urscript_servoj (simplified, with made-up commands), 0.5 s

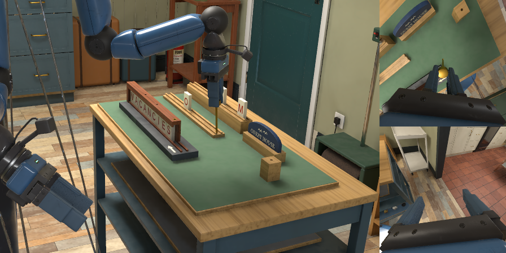R joints 60 -11 111 50 -80 91, 403 -439 223, 80 12 -58, 34 -90 28, 94. L joints 7 4 109 0 -108 168, 463 264 198, 8 1 -100, -8 -100 -2, 24. Torso joints 811. Base. Camera 793 -1176 720, -25 89 -38, 96 29 4
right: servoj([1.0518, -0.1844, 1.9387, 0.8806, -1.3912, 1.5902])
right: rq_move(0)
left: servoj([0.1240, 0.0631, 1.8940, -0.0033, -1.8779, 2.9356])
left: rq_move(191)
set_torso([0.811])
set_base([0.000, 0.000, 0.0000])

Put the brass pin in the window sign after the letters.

left: servoj([0.2634, -0.2100, 2.2126, -0.0031, -1.9430, 2.9364])
left: rq_move(255)
set_base([0.000, 0.000, -0.0001])
